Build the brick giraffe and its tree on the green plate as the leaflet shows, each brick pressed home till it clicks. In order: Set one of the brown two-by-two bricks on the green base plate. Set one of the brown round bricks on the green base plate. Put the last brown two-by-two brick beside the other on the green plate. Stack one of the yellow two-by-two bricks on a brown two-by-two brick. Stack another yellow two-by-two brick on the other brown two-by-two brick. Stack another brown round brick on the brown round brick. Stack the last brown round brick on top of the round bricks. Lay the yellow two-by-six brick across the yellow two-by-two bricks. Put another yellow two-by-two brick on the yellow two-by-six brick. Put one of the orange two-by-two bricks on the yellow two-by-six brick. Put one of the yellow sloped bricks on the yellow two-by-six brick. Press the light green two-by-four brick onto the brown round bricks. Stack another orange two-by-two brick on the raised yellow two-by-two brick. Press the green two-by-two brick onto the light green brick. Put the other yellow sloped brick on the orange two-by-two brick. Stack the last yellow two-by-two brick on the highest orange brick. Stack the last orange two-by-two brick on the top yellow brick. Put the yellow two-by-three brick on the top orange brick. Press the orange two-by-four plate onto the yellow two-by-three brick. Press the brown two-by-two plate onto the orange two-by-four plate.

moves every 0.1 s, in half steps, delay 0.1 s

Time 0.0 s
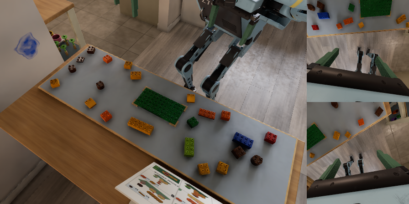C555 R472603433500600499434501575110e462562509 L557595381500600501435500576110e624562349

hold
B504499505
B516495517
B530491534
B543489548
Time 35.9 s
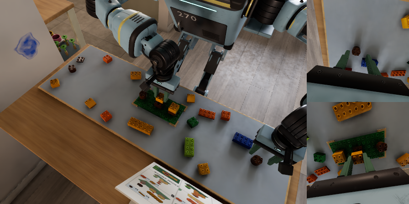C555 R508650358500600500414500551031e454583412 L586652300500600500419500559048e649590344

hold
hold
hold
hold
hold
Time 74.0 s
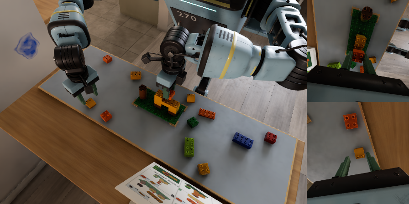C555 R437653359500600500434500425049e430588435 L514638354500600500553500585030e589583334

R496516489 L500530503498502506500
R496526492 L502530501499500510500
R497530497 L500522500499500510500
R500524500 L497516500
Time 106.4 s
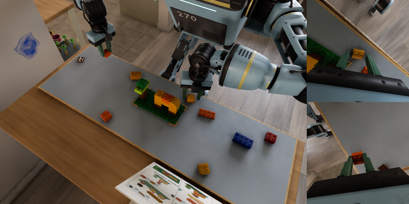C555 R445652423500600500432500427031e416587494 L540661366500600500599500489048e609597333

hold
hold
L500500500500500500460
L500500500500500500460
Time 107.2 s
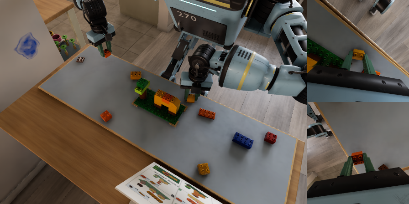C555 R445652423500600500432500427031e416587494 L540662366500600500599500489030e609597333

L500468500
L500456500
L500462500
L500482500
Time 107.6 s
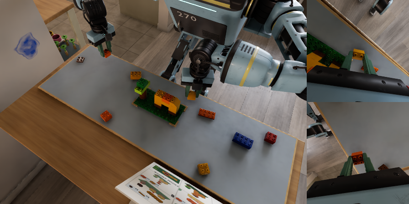C555 R444652423500600500432500427031e416587494 L540655366500600500599500489030e609593332

hold
hold
L498484499500484500500
L494466498500466500500
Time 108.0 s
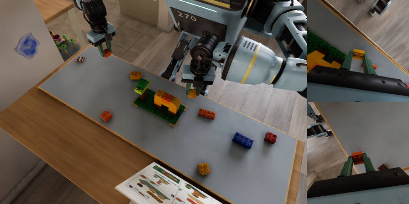C555 R444652423500600500432500427031e416587494 L540653366500600500599500489030e609592332

L484452494500450500500
L471444488501440498500
L450438479500434500500e462462502
L434438473500430500500e445458506
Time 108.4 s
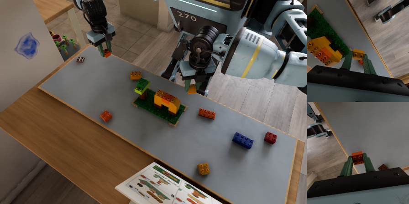C555 R445652423500600500432500427031e416587494 L536643365500600500597500525030e606587332

L424450469502430501500e444466508
L422466465502434501500
L431484467500442500500
L446502478499454502500
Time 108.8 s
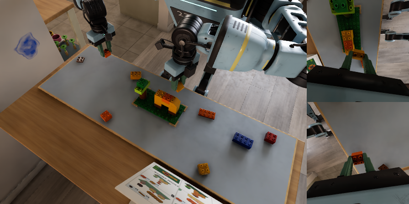C555 R445652423500600500432500427031e416587494 L520632358500600501571499570030e593580334

L469516487499472502500
L491522495499488502500
L498514499
L500506500500500500500
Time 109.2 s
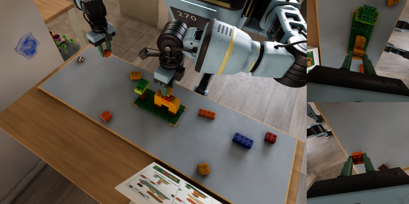C555 R444652423500600500432500427031e416587494 L512634354500600500552500585030e587581335

hold
hold
hold
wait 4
L507510501498500509500
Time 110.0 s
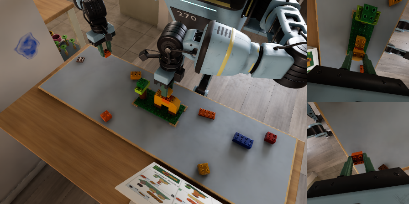C555 R444652423500600500432500427031e416587494 L512635354500600500552500585030e587581335

L513520500496498517500
L511520499496498517500
L504512501498500514500
L499510502498500509500
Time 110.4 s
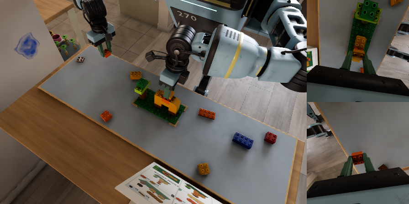C555 R445652423500600500432500427031e416587494 L514638354491600498551507586030e593584334

L497508500
L496504499
L494502498501500498500
L494504498502500494500
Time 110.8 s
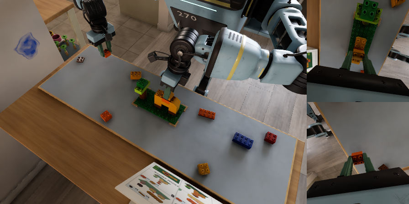C555 R444652423500600500432500427031e416587494 L514640354487599497551510585030e595585333

L497506500502500488500
L500516500503500484500e472494505
L500526500504500483500
L500522500503500487500
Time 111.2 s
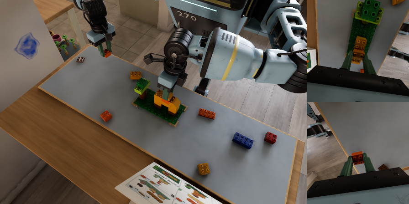C555 R445652423500600500432500427031e416587494 L513641354495600499552504585030e590584334

hold
hold
L500510500
L500502500500500500510
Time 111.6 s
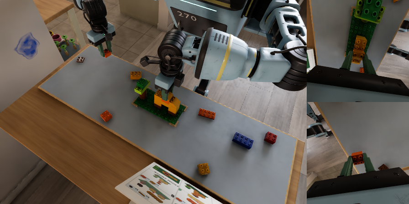C555 R445651423500600500432500427031e416587494 L513641354500600500552500585030e587584335

L500500500
hold
hold
R501498498 L500496500
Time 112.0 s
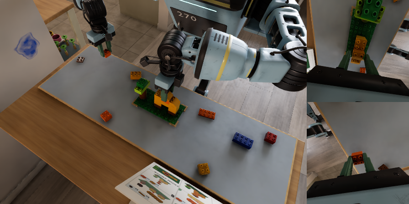C555 R445652423500600500432500427031e416587494 L513641354501600500552500585040e587584335

R505488494500498500500 L500484500502498501500
R510476488500496500500 L502470494502494501508
R523470475500496500500e497478463 L512466473500488500500
R534468463500496500500 L523470451500482500500
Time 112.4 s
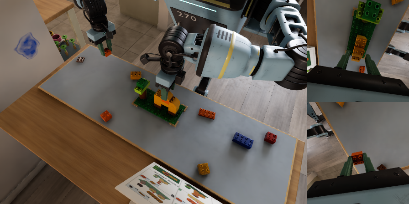C555 R446648421500600500433500425031e416586492 L514637353500600500549500587048e588583335

R547464448500494500500 L532482428500478500500
R557462438500494500500 L541492411500478500500e550496493
R564464431500496500500 L544504404500478500500e549500494
R566466428500496500500 L543510403500476500500e542504496
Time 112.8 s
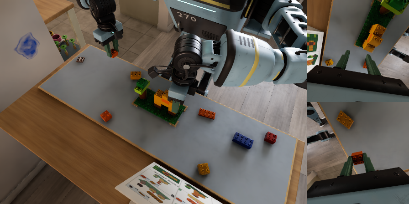C555 R458640409500600500436500423031e416581476 L521634336500600500534500594048e597581333

R566470428500494500500 L543516403498478499500
R566474428 L546522403498478499500
R569474428498496499500 L544528404500478500500
R570476426498494499500e546476411 L542534407499478502500
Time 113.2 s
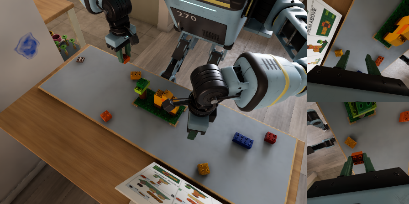C555 R473633393500600500439500421031e422575454 L531638315500600500517499598048e605583333

R569478425500494500500 L540540416499476502500e510516498
R568480426500494500500 L534546426500478500500
R569482425498494499500 L524548444498478499500
R569488425498496499500 L516550466498478499500
